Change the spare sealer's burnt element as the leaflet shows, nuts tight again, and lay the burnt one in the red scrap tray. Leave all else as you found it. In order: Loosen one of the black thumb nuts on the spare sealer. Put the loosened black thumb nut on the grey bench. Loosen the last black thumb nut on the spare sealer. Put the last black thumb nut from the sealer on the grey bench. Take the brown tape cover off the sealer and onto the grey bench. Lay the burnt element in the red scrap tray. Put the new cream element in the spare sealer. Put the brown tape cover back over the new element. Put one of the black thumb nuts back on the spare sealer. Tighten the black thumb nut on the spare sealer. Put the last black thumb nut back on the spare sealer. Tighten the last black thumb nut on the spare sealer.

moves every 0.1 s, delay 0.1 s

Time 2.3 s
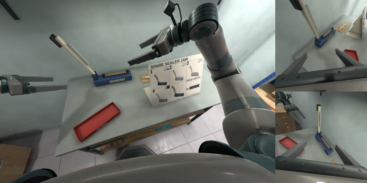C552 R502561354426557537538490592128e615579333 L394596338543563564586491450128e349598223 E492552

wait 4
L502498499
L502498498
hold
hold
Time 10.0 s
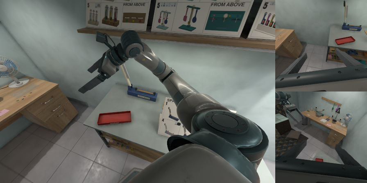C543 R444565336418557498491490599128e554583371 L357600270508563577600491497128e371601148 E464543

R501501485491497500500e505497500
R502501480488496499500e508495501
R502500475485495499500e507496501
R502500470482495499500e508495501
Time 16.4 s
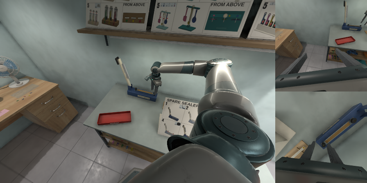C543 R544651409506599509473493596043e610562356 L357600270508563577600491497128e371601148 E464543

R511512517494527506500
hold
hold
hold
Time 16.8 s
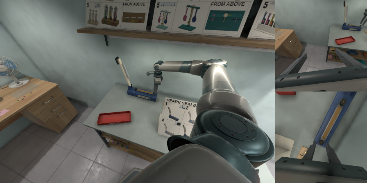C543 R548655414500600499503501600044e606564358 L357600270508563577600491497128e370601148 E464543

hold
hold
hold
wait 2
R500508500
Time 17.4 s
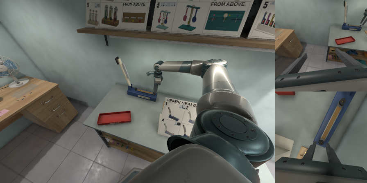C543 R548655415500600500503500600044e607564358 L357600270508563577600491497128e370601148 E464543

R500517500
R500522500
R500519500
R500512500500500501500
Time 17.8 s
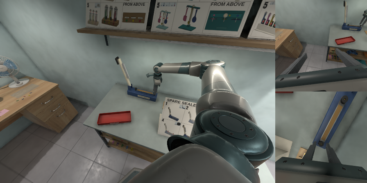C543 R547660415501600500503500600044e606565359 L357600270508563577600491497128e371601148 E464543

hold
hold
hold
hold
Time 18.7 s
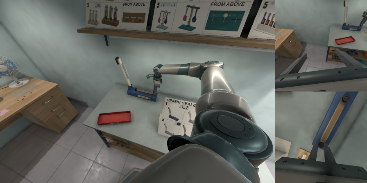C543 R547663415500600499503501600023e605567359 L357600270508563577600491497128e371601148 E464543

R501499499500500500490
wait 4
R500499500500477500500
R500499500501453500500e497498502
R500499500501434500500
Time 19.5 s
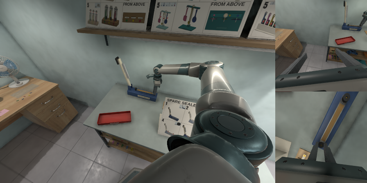C543 R547663415500600499500501600023e605567359 L357600270508563577600491497128e371601148 E464543

R500499500501427500500
R500499500501426500500
R500499500501425501500
R500499500500425501500e498499501
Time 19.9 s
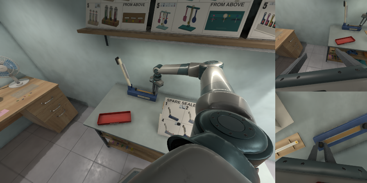C543 R547663415500600499431501572023e605567359 L357600270508563577600491497128e371601148 E464543

R501499500500425501500
R500499500500425501500
R500499501500425501500
R500499501500425501500e500499500
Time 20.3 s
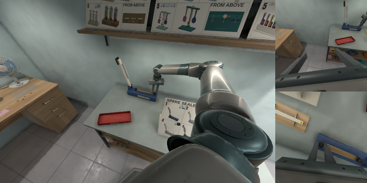C543 R547663415500600499400500508023e605567359 L357600270508563577600491497128e371601148 E464543

R500499501500425501500
R500499500500425501500
R500499500500425501500e500498500
R500499500500425501500
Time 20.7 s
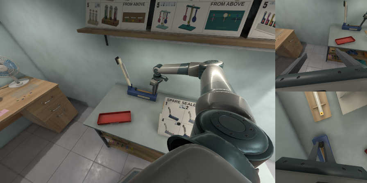C543 R547663415501600499427500432023e604566360 L357600270508563577600491497128e370601148 E464543

R500499500500425501500
R500499500500425501500
R500499500500425501500e497499502
R500499500500425501500
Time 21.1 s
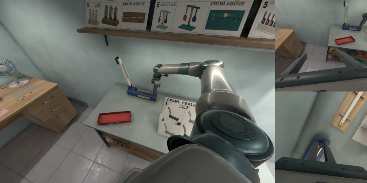C543 R547662415501600500512500401023e605566359 L357599270508563577600491497128e370601148 E464543

R500499500500425501500
R500499500500425501500
R500499500500425501500
R500499500500425501500e497498502
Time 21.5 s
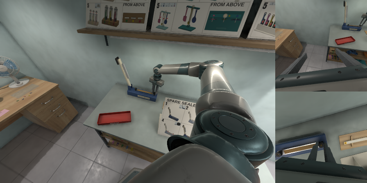C543 R547663415500600500575500434023e605566359 L357600270508563577600491497128e371601148 E464543

R500499500500426501500
R500499500501432501500
R500499500501442501500
R500499500500461501500
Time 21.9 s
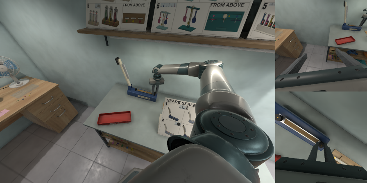C543 R547663415500600499598500520023e604566360 L357600270508563577600491497128e371601148 E464543

hold
hold
hold
hold
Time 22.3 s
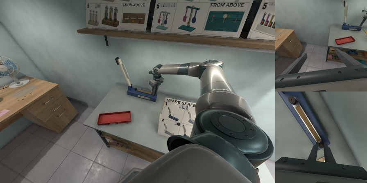C543 R547663415500600500586500552023e604566360 L357600270508563577600491497128e371601148 E464543

hold
R500499500500500501515
R500499500500500501509
hold
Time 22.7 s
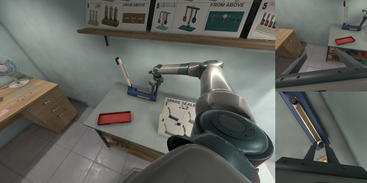C543 R547663415500600500585500552037e604566360 L357600270508563577600491497128e371601148 E464543

R501499499500501500500
R501499498500513500500
R501499498500535500500
R501499499500556500500e499500501
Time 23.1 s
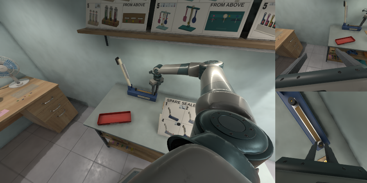C543 R547663415500600500588500547032e605566359 L357600270508563577600491497128e371601148 E464543

R501499499500569500500
R500499499500573500500
R500499499500574500500e497499502
R500499499500575499500
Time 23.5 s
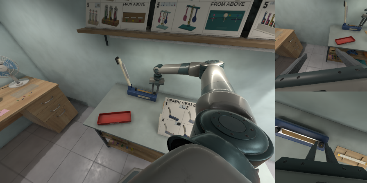C543 R547663415499600500599501486032e605565359 L357600270508563577600491497128e371601148 E464543

R500499499500575499500
R500499499500575500500
R501499499500575500500
R501499499500575500500e497500502
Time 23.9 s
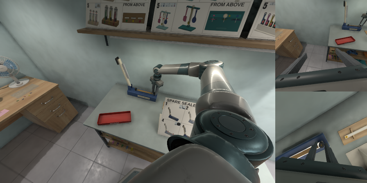C543 R547663415500600500556500417032e605566359 L357600270508563577600491497128e371601148 E464543

R500499499500575500500
R500499499500575500500
R500499499500575500500
R501499499500575500500
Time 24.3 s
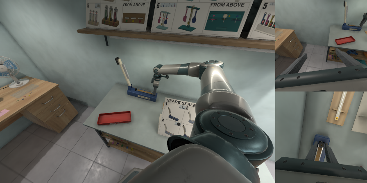C543 R547663415500600500476500403032e605566359 L357600270508563577600491497128e371601148 E464543

R501499499500575500500e497500502
R501499499500575500500
R500498499500575500500
R500499499500575500500
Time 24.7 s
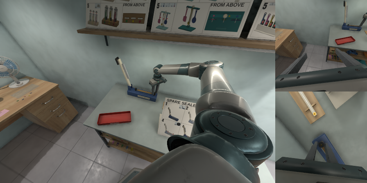C543 R547663415500600500412500453032e605566359 L357600270508563577600491497128e371601148 E464543

R500499499500575500500e497500502
R500499499500575500500
R500499499500575500500
R500499499500575500500
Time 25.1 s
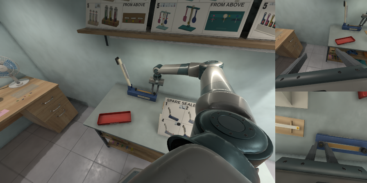C543 R547663415500600500410500543032e605566359 L357600270508563577600491497128e371601148 E464543

R501499499500575500500
R501499499500571500500e500500500
R501499499500563500500
R500499499501548500500
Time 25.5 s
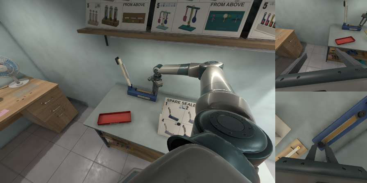C543 R548663415500600499470501595032e605567359 L357600270508563577600491497128e371601148 E464543

R500499499500529500500
hold
hold
R500499499500501500468
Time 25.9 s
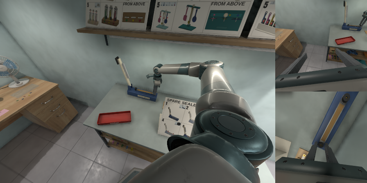C543 R547662415500600499503501600032e605566359 L357599270508563577600491497128e370601148 E464543

hold
hold
hold
R501499500501487500500
R501499500501465500500
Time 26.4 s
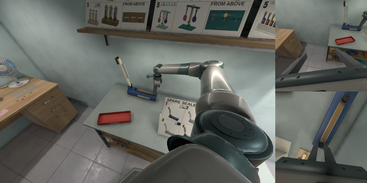C543 R547662415500600499503501600023e605566359 L357599270508563577600491497128e370601148 E464543

R501499500501444500500e497498502
R501499500501431501500
R500499500501427501500
R500499500501426501500
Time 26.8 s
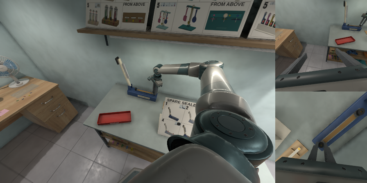C543 R547663415500600499466501594023e605566359 L357600270508563577600491497128e371601148 E464543

R500499500501425501500
R500499500500425501500e497499502
R500499500500425501500
R500499500500425501500
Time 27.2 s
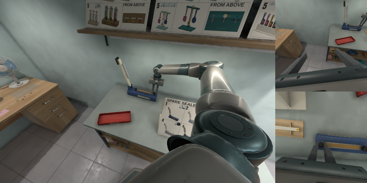C543 R547663415500600499404500528023e605567359 L357600270508563577600491497128e371601148 E464543

R500499500501425501500
R500499500501425501500e498499502
R500499500501425501500
R500499500500425501500
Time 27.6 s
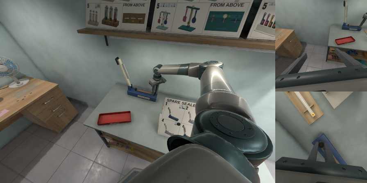C543 R547663415500600499414500448023e605567359 L357600270508563577600491497128e371601148 E464543

R500499500500425501500
R500499500500425501500
R500499500500425501500e499500501
R500499500500425501500
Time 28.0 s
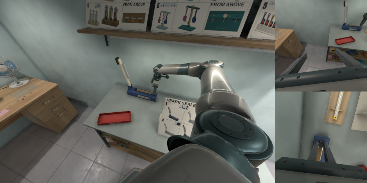C543 R548663415500600500481500402023e605566359 L357600270508563577600491497128e371601148 E464543

R500499500500425501500
R500499500500425501500e497498502
R500499500500425500500
R500499500500425500500
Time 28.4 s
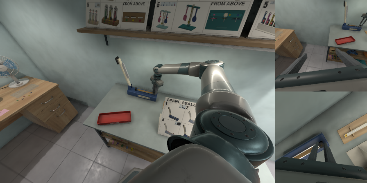C543 R548662415500600500560500420023e605566359 L357599270508563577600491497128e370601148 E464543

R500499500500425500500
R500499500500425500500
R500499500500429500500e498499501
R500499500500436500500
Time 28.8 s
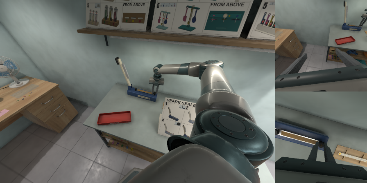C543 R547663415500600500600500490023e605566359 L357600270508563577600491497128e371601148 E464543

R500499500500451500500
R500499500500470500500
hold
hold
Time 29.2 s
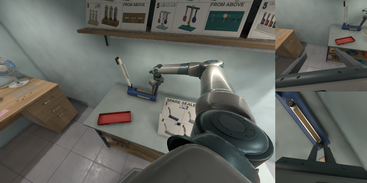C543 R547663415500600500587500549023e604566360 L357600270508563577600491497128e371601148 E464543

hold
hold
R500499500500501500515
R500499500500501500509
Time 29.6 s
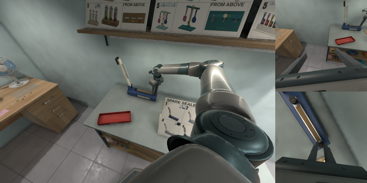C543 R547663415500600500585500552023e604566360 L357600270508563577600491497128e371601148 E464543

hold
hold
R501499498500504500500
R501499498500523500500
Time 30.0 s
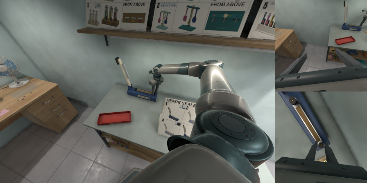C543 R547663415500600500586500552032e604566359 L357600270508563577600491497128e371601148 E464543

R501499499500546500500
R501499499500564500500e500499500
R501499500500572500500
R500498499501574500500
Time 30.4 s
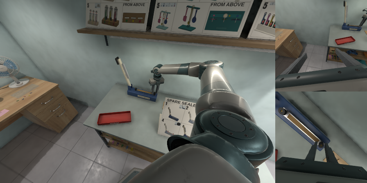C543 R547663415500600499599500516032e605566359 L357600270508563577600491497128e371601148 E464543

R500499499500574500500
R500499498500575500500e497499502
R501499499500575500500
R500499499500575500500
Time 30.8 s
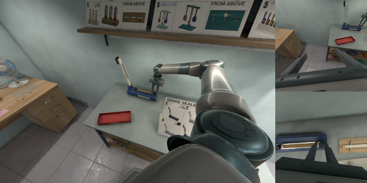C543 R547662415500600500579500438032e605566359 L357599270508563577600491497128e370601148 E464543

R500499499500575500500
R500499499500575500500
R501499499500575500500e496500503
R500499499500575500500
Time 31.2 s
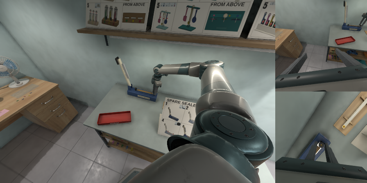C543 R547663415500600500507500400032e605566359 L357600270508563577600491497128e371601148 E464543

R500499499499575500500
R500499499499575500500
R501499499499575500500
R500499499500575500500e497500502
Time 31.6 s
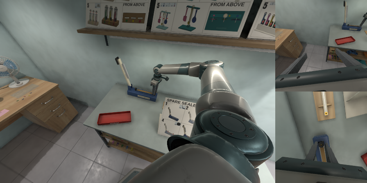C543 R547663415500600500439500421032e605566359 L357600270508563577600491497128e371601148 E464543

R501499499500575500500
R501499499500574500500
R500499499500574500500
R500499499500575500500
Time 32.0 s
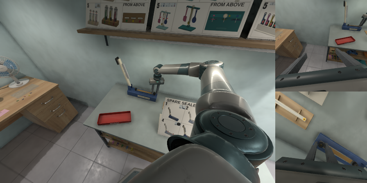C543 R547663415500600500400500503032e605566359 L357600270508563577600491497128e371601148 E464543

R500499499500575500500e497501502
R500499499500575500500
R500498499500574500500
R501499499500568500500
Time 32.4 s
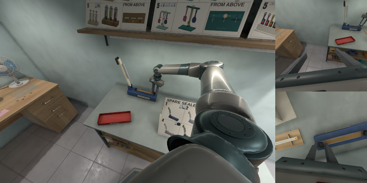C543 R547663415500600500435500576032e605567359 L357600270508563577600491497128e371601148 E464543

R501499499500558500500e499498501
R501499499500538500500
R500499499500520500500
hold
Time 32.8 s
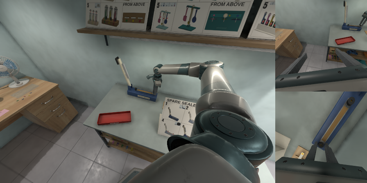C543 R547662415500600500497500600032e605566359 L357600270508563577600491497128e370601148 E464543

R500499499500502500468
hold
hold
hold
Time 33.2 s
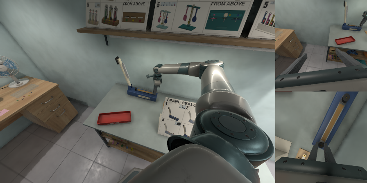C543 R547662415500600500503501600023e605565359 L357599270508563577600491497128e370601148 E464543

R501499500500496500500
R501499500500477500500
R501499500500454500500
R501499500500436500500
R501499500500428500500
